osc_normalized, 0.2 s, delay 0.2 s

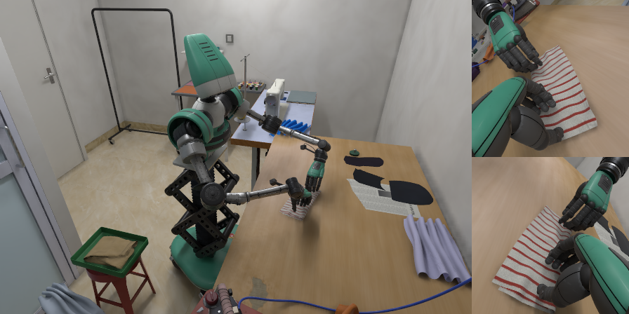R 513 -104 837, 2 5 -100, 22 97 6, 34, tips 15 22 125, 21 72 125, 4 71 125, -12 72 122, -28 74 109. L 549 72 837, -1 -5 -100, 16 99 -5, 34, tips 15 -22 125, 21 -71 125, 4 -72 125, -13 -72 122, -28 -75 109. Base. Camera 616 -1192 1731, -30 81 -51, 94 34 -1

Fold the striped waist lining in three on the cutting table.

[0.002, 0.000, -0.003, 0.000, 0.000, 0.000, 0.28, 0.000, 0.000, 0.000, 0.000, 0.000, 0.000, 0.000, 0.000, 0.000, 0.000, 0.000, 0.000, 0.000, 0.000, 0.000, -0.001, -0.007, -0.005, 0.000, 0.000, 0.000, 0.29, 0.000, 0.000, 0.000, 0.000, 0.000, 0.000, 0.000, 0.000, 0.000, 0.000, 0.000, 0.000, 0.000, 0.000, 0.000, 0.000, 0.000, 0.000]
